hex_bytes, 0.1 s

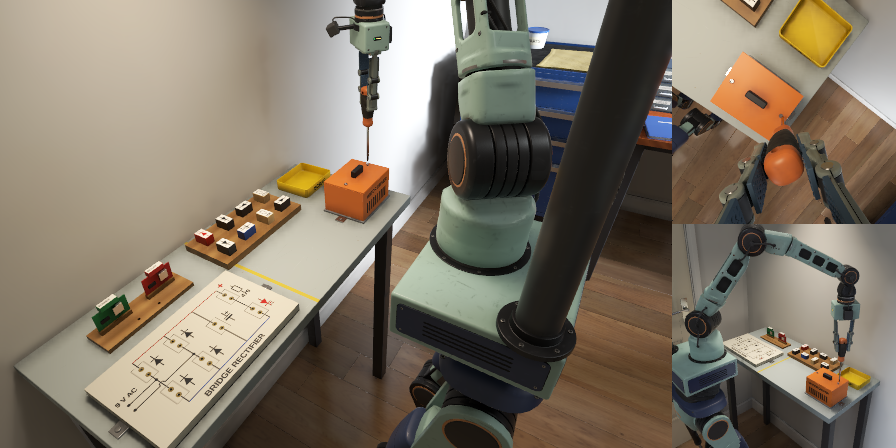R 65 379 1042, 0 100 3, -33 -3 94, 33. Base. Camera 655, -2 59 81, 100 4 0

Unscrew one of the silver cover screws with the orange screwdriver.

8008008008087F9AAFD3C800800800
